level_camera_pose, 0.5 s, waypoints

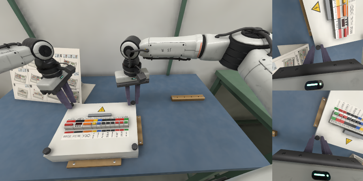R -16 391 358, 0 100 0, -97 -1 -23, 27. L -310 391 346, 0 100 0, -4 0 -100, 27. Base. Camera 473, 0 67 75, 100 0 0
R496598340500600500403499477027 L423598336500600500496500400027 B500500500

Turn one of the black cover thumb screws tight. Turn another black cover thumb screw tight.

R496598340500600500420500441004 L422598336499600500534500406003
